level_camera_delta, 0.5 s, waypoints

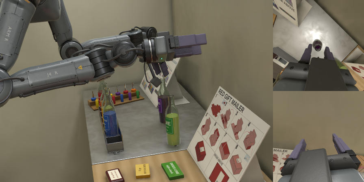R 152 244 1074, 100 -3 3, 1 -47 -88, 94. L 75 529 1811, 26 94 21, 64 0 -77, 44. Base. Camera 788, -3 32 95, 100 9 0

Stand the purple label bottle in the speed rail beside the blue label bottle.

R500500500 L500549500500500499500
